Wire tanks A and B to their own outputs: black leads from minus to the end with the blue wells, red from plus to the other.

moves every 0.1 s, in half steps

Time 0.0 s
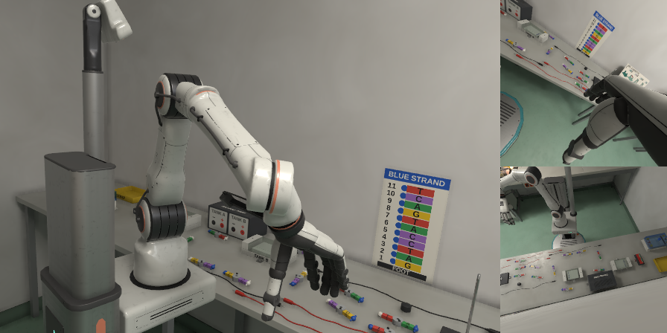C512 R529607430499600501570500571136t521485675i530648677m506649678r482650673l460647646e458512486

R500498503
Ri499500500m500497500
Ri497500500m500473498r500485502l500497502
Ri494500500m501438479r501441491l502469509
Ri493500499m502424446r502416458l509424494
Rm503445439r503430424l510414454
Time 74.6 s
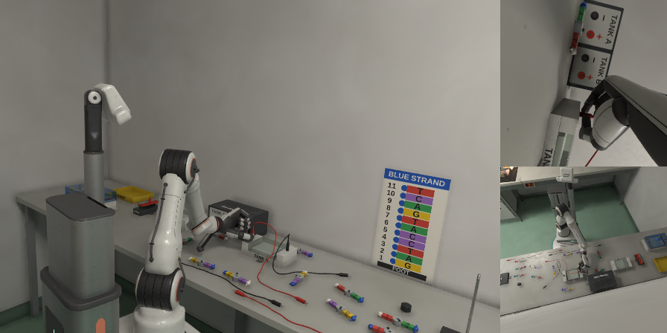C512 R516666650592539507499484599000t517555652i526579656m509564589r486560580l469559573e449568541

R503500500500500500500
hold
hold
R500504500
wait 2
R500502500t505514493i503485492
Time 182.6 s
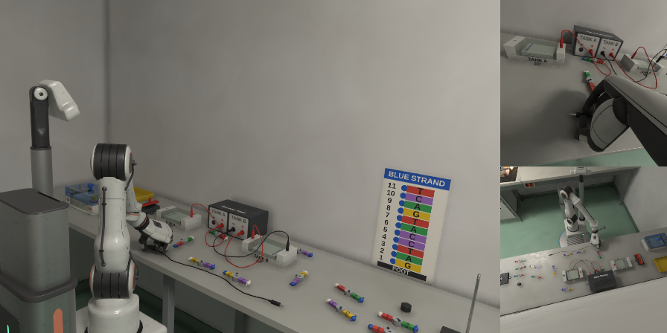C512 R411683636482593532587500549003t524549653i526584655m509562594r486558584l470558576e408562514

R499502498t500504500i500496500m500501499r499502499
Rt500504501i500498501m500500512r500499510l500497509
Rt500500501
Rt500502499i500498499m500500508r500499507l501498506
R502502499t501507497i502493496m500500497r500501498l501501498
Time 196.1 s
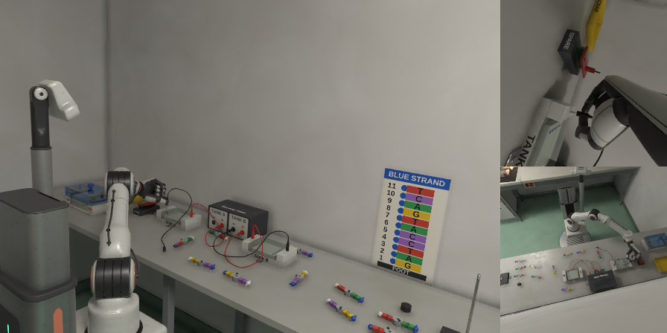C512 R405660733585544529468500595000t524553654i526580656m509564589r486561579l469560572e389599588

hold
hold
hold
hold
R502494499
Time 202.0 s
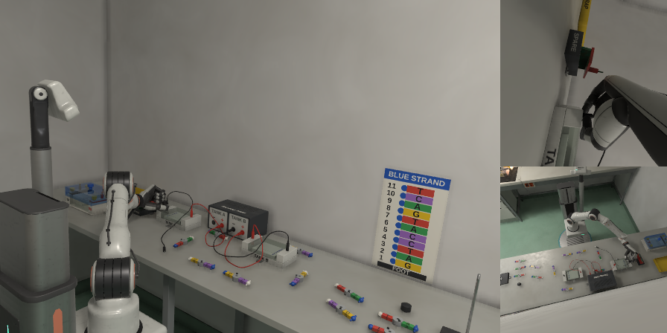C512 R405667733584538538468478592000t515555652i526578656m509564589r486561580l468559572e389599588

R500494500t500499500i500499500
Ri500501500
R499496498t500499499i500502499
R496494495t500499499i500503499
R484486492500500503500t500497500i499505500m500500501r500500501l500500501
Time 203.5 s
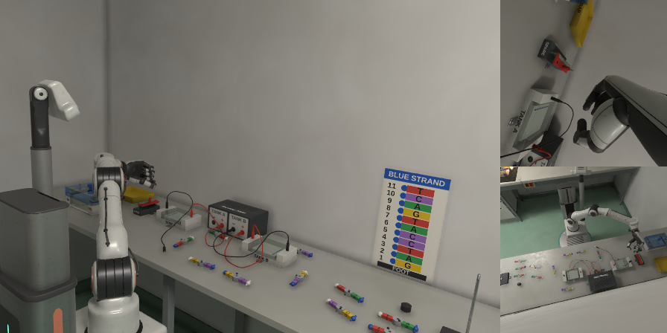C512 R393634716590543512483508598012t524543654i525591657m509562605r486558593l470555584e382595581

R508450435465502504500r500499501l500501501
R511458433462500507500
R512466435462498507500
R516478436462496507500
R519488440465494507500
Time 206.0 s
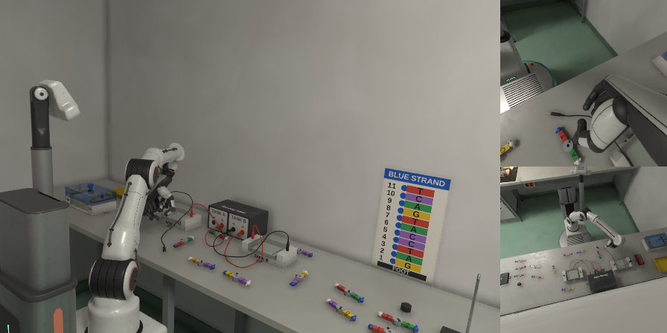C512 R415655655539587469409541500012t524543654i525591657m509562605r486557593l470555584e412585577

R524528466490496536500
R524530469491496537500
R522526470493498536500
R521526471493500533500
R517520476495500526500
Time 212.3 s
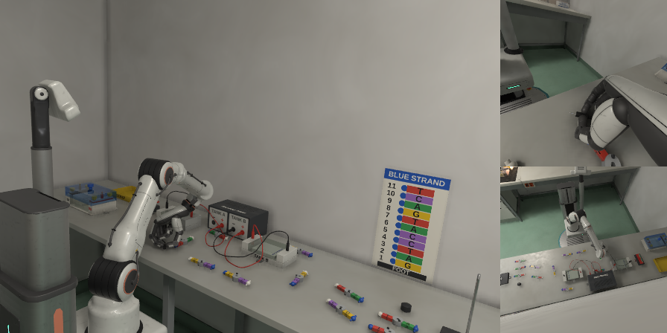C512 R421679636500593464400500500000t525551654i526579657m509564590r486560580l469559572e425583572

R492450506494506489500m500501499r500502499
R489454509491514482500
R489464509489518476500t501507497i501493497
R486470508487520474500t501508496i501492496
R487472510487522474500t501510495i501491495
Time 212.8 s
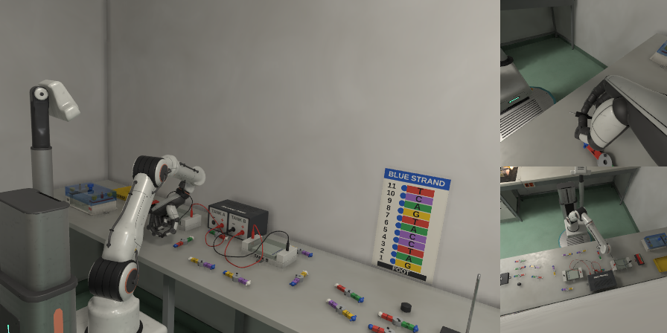C512 R418668638512588453403521514000t525551654i526578657m509564589r486561580l469559572e421580570

R487472510490524475500t501511495i502490495
R487470510492524473500t501512495i502489494
R486470508493524475500
R487472510496526475500t501513495i502488494
R487472510496528475500
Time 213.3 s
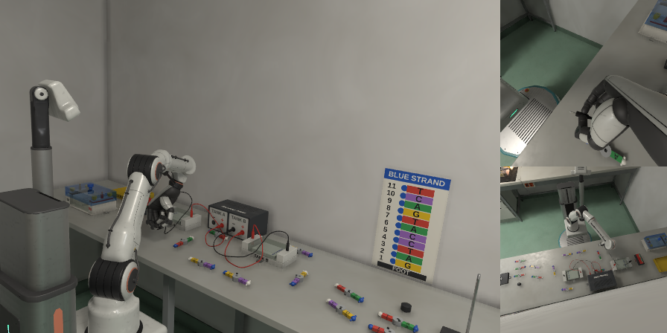C512 R415660641520579443418546534000t525552654i526578657m509564589r486561580l469559572e417579570

R487470510497528477500
R490472510498528478500
R491474512501528479500
R491474515501530479500
R493474513501530479500
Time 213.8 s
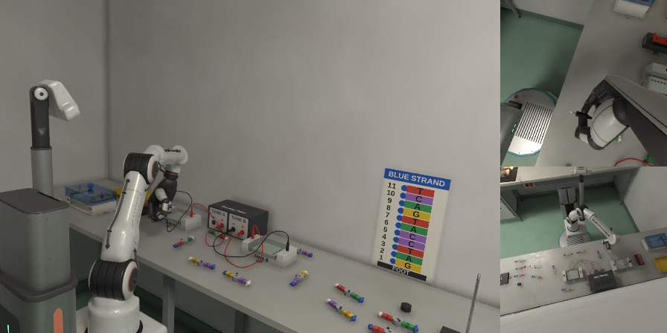C512 R412653645519574436443562554000t525553655i526578657m509564589r486561580l469559572e413578568

R494476515504530482500
R495478516504530482500
R498478520504532482500
R499480521505532484500
R500482520508532484500
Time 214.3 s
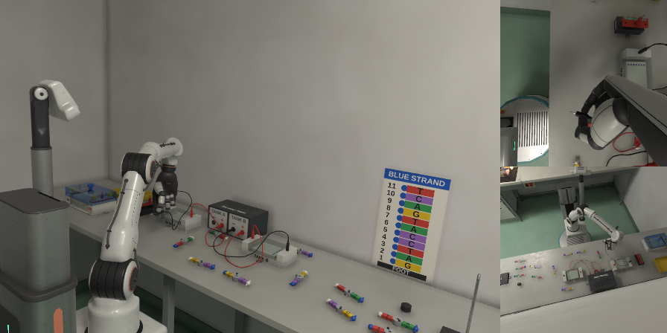C512 R411648651511574433473567569000t525553655i526578657m509564589r486561580l469559572e411578568

R500484520508532484500
R503484520506532485500
R506486523507534487500
R507488522507534487500
R507490522507532487500
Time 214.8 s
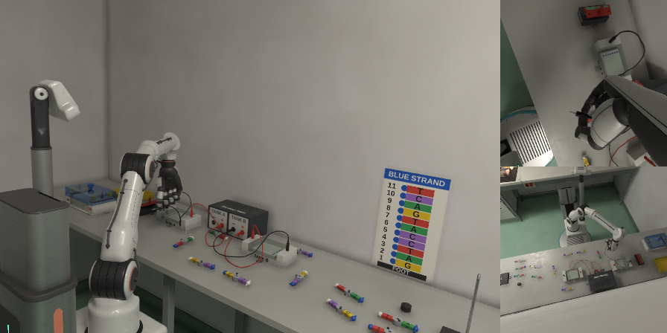C512 R412644657500577436506564577000t525553655i526578657m509564589r486561580l469559572e410578569

R507492522509532488500
R507492522509534488500
R509494521509534488500
R509496521509532488500
R512496521509532488500
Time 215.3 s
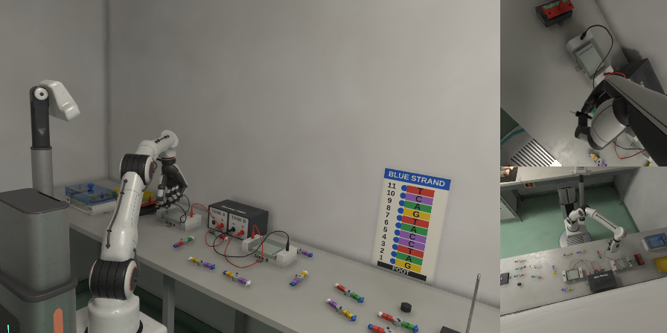C512 R413644665490582444538555574000t525553655i526578657m509564589r486561580l469559572e409579571

R513496520510534490500
R515500519510534490500
R516500518509534488500
R516502518509534488500
R520504515511532489500
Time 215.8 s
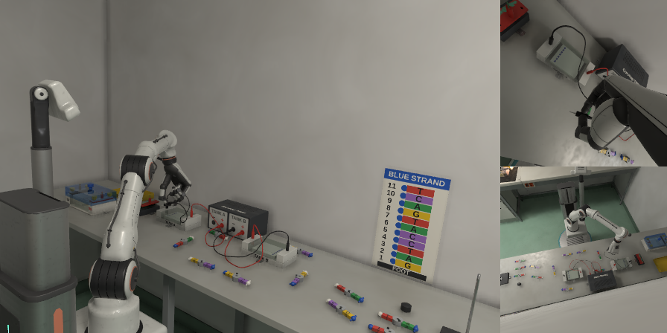C512 R417645671482588456566544561000t525553655i526578657m509564589r486561580l469559572e409581572

R521506514511532489500
R520506512510534490500
R521510511510534490500
R522510508510534490500
R523510507511534489500
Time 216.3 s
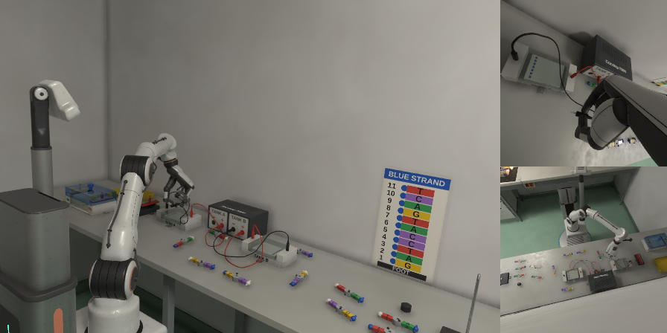C512 R423648676479594472586531539000t525553655i526578657m509564589r486561580l469559572e409581573

R523512507511534489500
R522512506511532489500
R524512504510532487500
R524512504510532487500
R522514503513532487500
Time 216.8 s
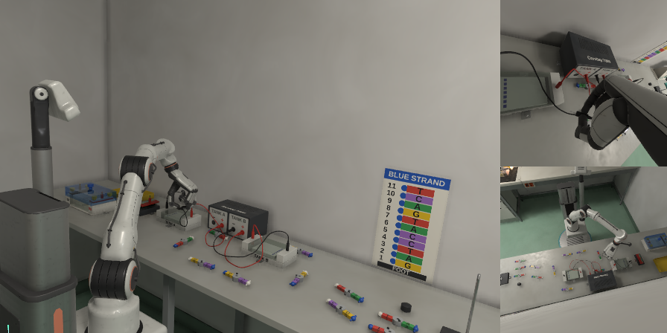C512 R429652679483598487597519515000t525553655i526578657m509564589r486561580l469559572e408581573

R524514502515532486500
R526514500515532486500
R526516500513530487500
R524518499515530486500
R524516499516530485500
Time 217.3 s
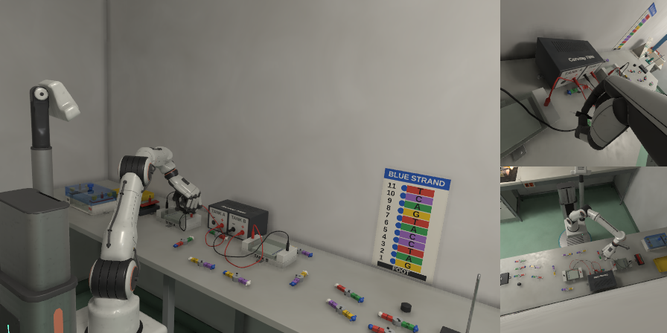C512 R437657681496600507599505484000t525553655i526578657m509564589r486561580l469559572e407582574

R526516497516530485500
R526518497517530486500
R526520497519530485500
R526520497518528484500
R526520497518528484500
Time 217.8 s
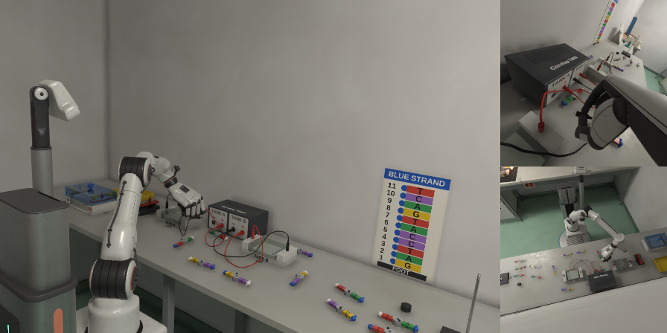C512 R445663682514596522591497458000t525553655i526578657m509564589r486561580l469559572e407583575

R524520499520526484500
R523518497520524484500
R520514497516520488500
R515510496511514491500t500511495i502488494
R508504497506506495500t500509495i502489494
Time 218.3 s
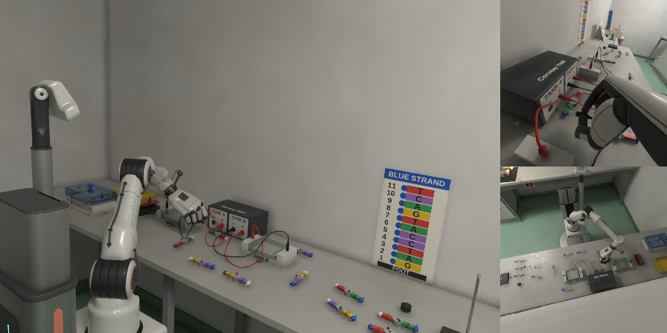C512 R452667682530590533581495441000t525553655i526578657m509564589r486561580l469559572e406585577

Rt500506497i501493496r500500499l500501499
Rt500505498i501494497
Rt500505497
R502498499l501500500
R509506505
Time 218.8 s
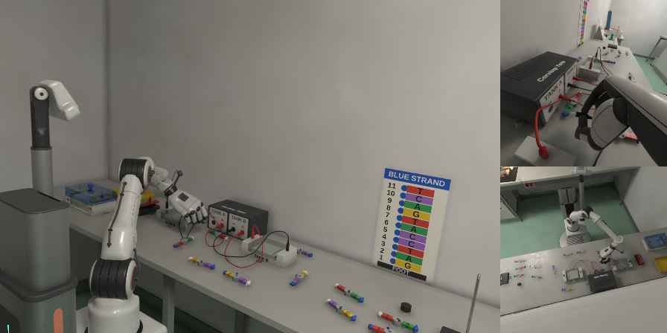C512 R452667683530589533581495441000t524552654i526578657m509564589r486561579l469560572e406585577

R518516514
R527528522498502501500
R533532525
R532526528t500507497
R528514526t501508497i502492496
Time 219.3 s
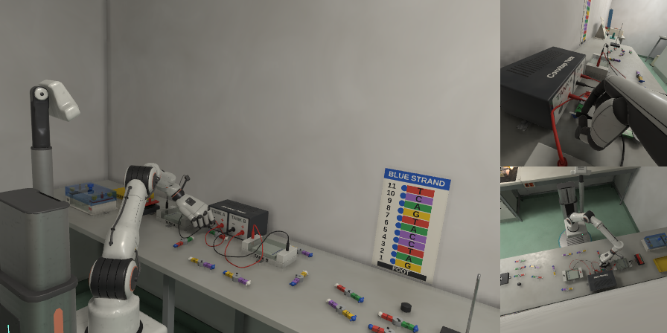C512 R459674690530590532580494441000t524552654i526578657m509564589r486561579l469560572e409592585

R520506520t501509496i502491495
R511500511t501510495i502490494
R504496505t501509496i501491495
Rt501506497i501494497
Rt500506498
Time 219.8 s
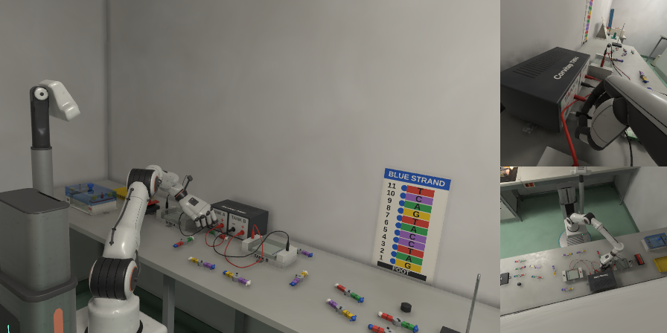C512 R462675693530590532580494441000t525552654i526578657m509564589r486561579l469560572e410596588

hold
R502498499
R502498503
R504498505
R504500505
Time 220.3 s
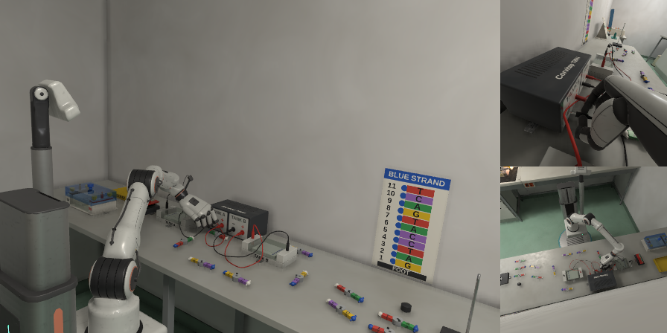C512 R462675694530590532580494441000t525552655i526578657m509564589r486561579l469560572e410597588

R505498503
R504498502
R504496502
R500498497t501507497
R499498496
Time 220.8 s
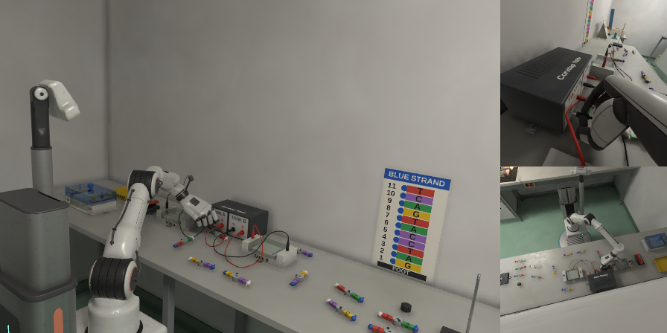C512 R463675694530590532580494441000t524552655i526578657m509564589r486561579l469560572e410597589

hold
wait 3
R499498496
R498498494
R497498492t502506497
R498500494
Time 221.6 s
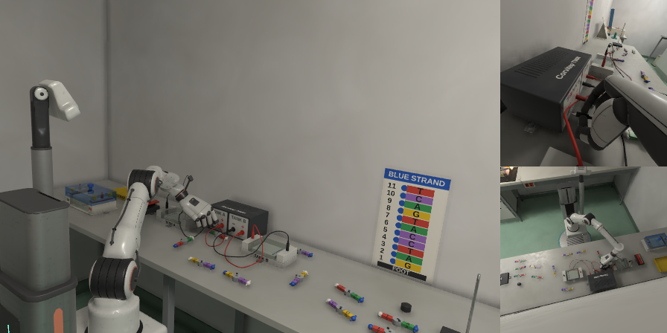C512 R462675693530590532580495441000t524552654i526578657m509564589r486561579l469560572e410597588

R499500496
hold
hold
hold
R504496499
R506496501
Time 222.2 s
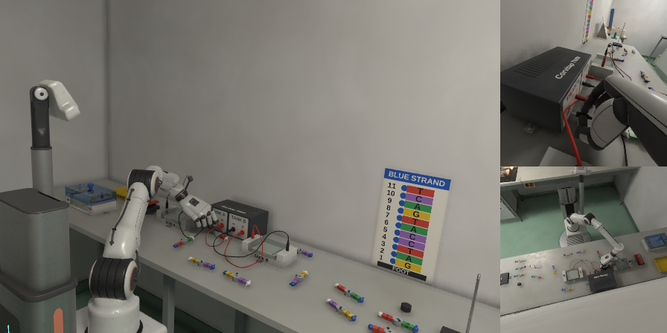C512 R462675693530590532580494441000t525552654i526578657m509564589r486561579l469560572e410597588

R504498502
R502498503
R504496502
R503496500
R503498500
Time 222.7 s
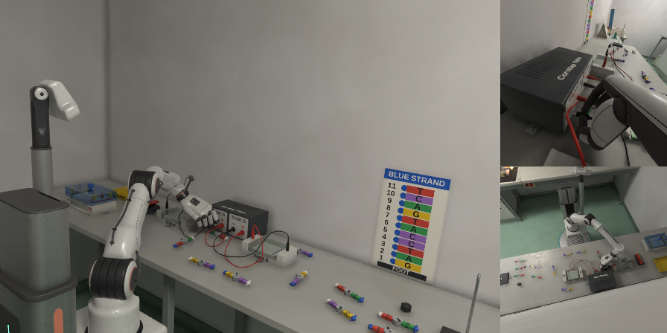C512 R463675694530590532580494441000t525552654i526578657m509564589r486561579l469560572e411598589

R504498502
R503498500
R500498497
Rt502507497i501493496
hold
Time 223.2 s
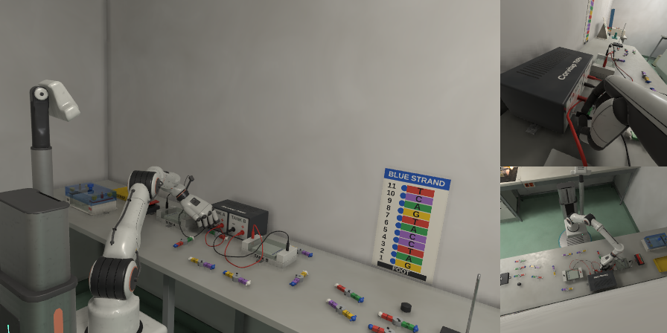C512 R463675695530590532580494441000t525552654i526578657m509564589r486561579l469560572e411598589

hold
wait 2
R500494500495506504500t501508497r499500501l500499501
R500492500489510509500t502512495i502488494m500500501
R500494503487510510500t503517491i504484490
R501494504489510509500t503521489i504481488
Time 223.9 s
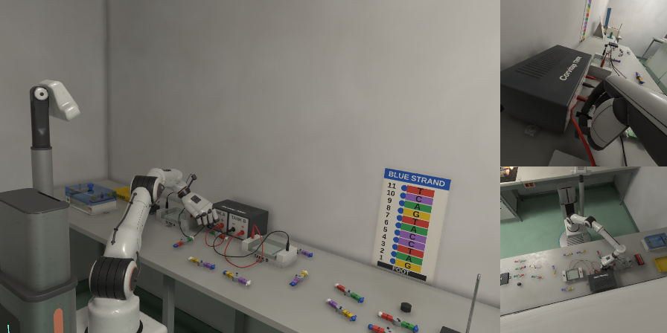C512 R463674695527593525577494437000t525552654i526578657m509564589r485561580l468559572e412605594

R504496502492506506500t504523487i505478486
R506498501t504526486i505476484
R508498504t505528483i506473481m500500499
R509500505t505530482i506472480r500501499
R508498504i506472480
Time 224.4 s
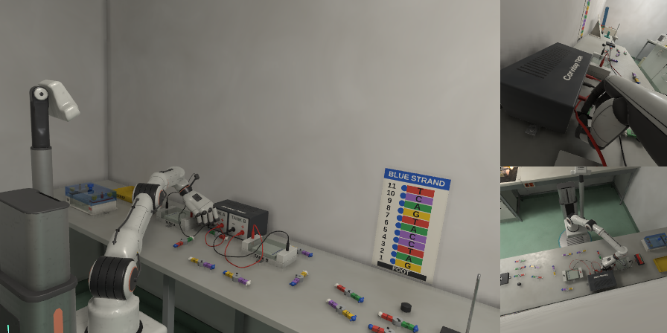C512 R463674696525595521576494435000t525553654i526578657m509564589r485561580l468559572e413612598

hold
hold
hold
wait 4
R506498501501502502500
R508498504
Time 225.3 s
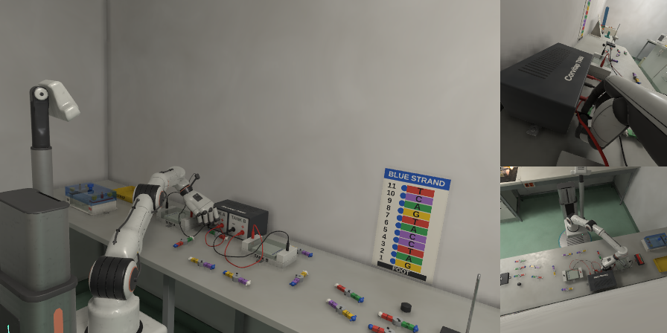C512 R464675697525595521576494435000t524553654i526578657m509564589r485561579l468559572e413613598

R511498507502504499500
R512496509502504499500
R515496509500504500500
R516496510500504500500
R516498510500504497500t507528483i507471479
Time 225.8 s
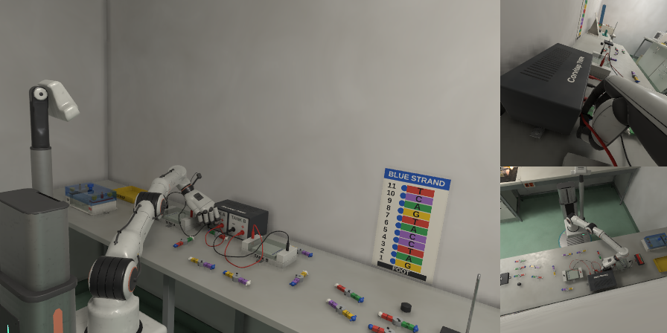C512 R465674699526595520573495432000t521554654i526579657m509564589r485561579l468559572e414623602

R514498505502504499500e507594525
R513500500e505576519
Re503532508
R510500497
hold
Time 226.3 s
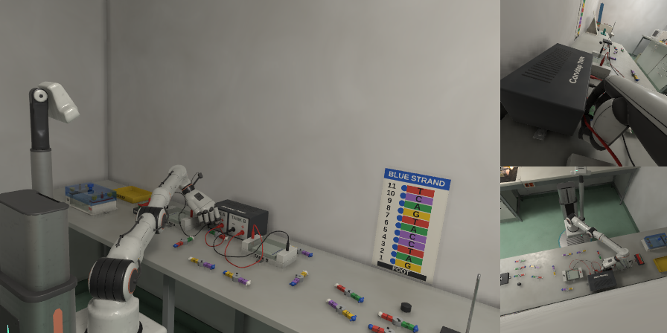C512 R465674700526594521572495430000t518555653i526579658m509564589r485561579l468559572e414637605

hold
R503498495t510525486i506473481m500500501r500499501l501500501e499452493
R499498488t508511494i503487490m500501505r500500504l502497503
R496498485t506494501i500505497m500498514r501495508l502497508
Rt505489501i499512499m500498509r500498507l501497510
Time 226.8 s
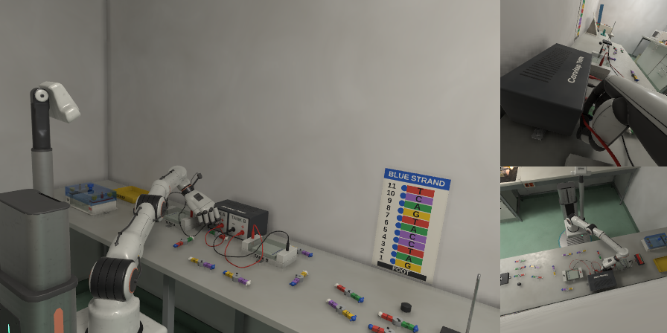C512 R465675699527594520572495431000t522551653i526580655m509562598r486558586l470556578e414624602

R497492492t504488502i498514500m500499505
R498490494i499509502m500500503r500500503l500500505
R498490494499500498500t500498501i499502501r500500503
R499490496498500497500m500500505r500500503
R496486495498500497500r500500503
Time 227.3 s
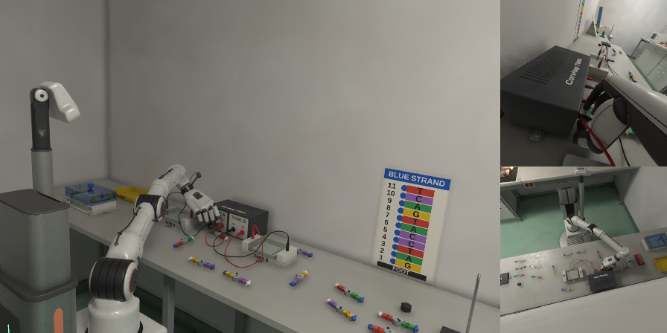C512 R464672698528594519572493431013t525542655i524591657m509562604r486558591l469555585e413624602

R498480494499498493500i500499500
R497476492504498492500r500499502
R494472489511500494500
R493466485515500496500
R490454480516498498500
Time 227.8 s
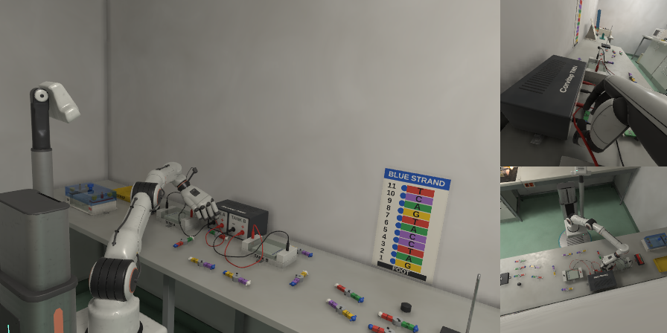C512 R463665696533591527572494431013t525542655i524591657m509562605r486557594l469556585e411610596

R481434472513498500500
R474416460506498501500
R473410453503496500500
R475410448503496500500
R478416443503496500500
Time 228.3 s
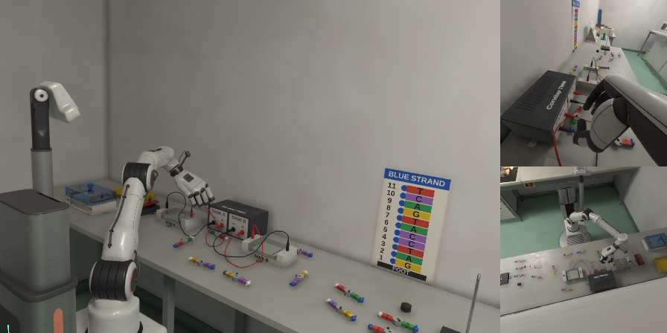C512 R456643685532588534575499434013t525542655i524591657m509562605r486557594l469556585e408589580

R481420436501498502500
R485428425501498502500
R488436416498498501500
R490448409
R491456408497500500500
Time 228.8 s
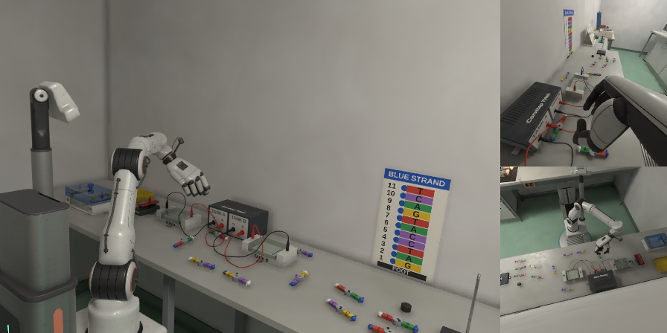C512 R452625664530588536577500436013t525542655i524591657m509562605r486557594l469556585e407572557

R492460405497500500500
R494462401496500501500
R494466401497500500500
R495470402498498501500
R497476421
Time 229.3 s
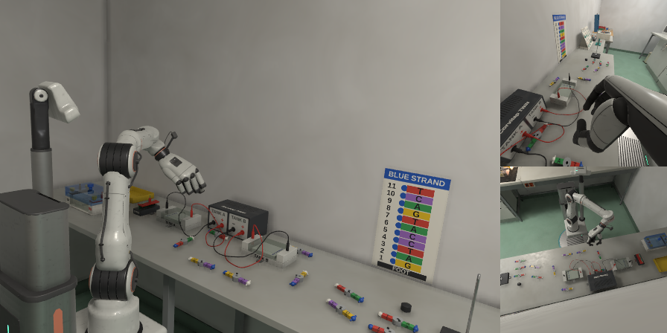C512 R450616638529588537578500438013t525542655i524591657m509562605r486557594l469556585e407564530

R499484447500500500500
R499492473
R501496492497502500500
hold
hold
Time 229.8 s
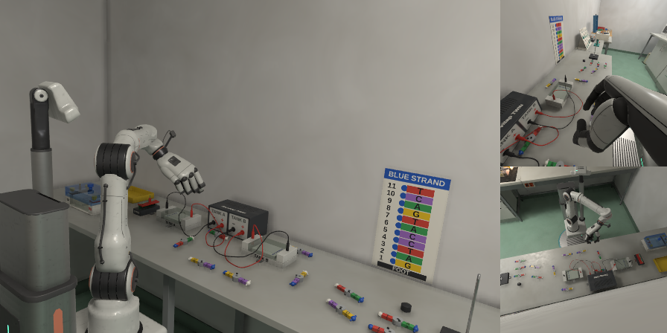C512 R450615633530588537578500437013t525542655i524591657m509562605r486557594l469556585e407563523

hold
hold
hold
hold
hold
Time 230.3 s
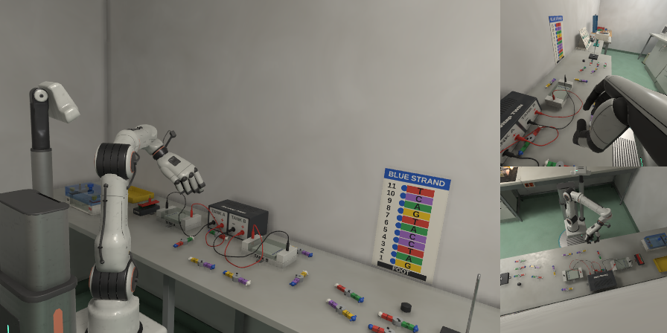C512 R450615633530588537578500437013t525542655i524591657m509562605r486557594l469556585e407563524

hold
hold
hold
hold
hold
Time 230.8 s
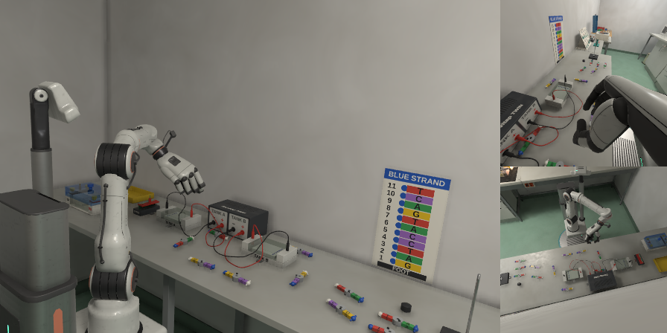C512 R450615633530588537578500437013t525542655i524591657m509562605r486557594l469556585e407563524

done
